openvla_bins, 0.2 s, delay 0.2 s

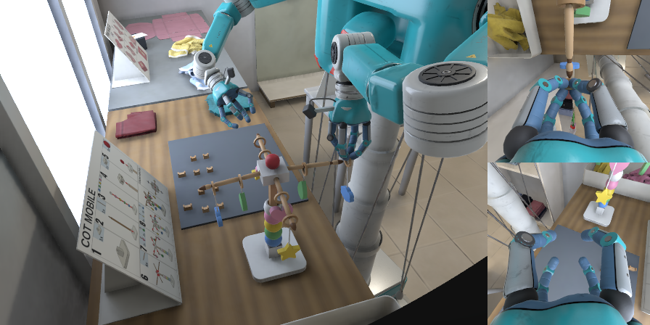R 0 -134 1051, 57 79 -20, -75 61 27, 53, tips 0 -33 123, 33 0 123, 0 33 123, -33 0 123. L 226 -19 763, 8 91 41, -82 -18 54, 7, tips 0 10 123, 10 0 122, 0 -11 122, -11 0 122. Base. Camera 771, -6 -78 -62

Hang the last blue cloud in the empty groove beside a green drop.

128 128 128 128 128 128 107 128 128 128 128 128 128 128 128 128 128 128 128 119 129 125 146 125 130 1 128 128 128 128 128 128 128 128 128 128 128 128 128 128 128
